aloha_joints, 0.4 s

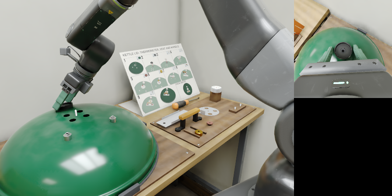R joints -27 48 72 41 35 123, 638 328 146, 28 56 -78, 83 -55 -10, 67. Torso joints 439. Camera -78 359 410, 84 -40 -36, -44 -90 -2
[-0.463, 0.830, 1.259, 0.719, 0.607, 2.150, 0.61, 0.439]

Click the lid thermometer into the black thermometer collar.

[-0.464, 0.817, 1.251, 0.696, 0.622, 2.175, 0.63, 0.439]
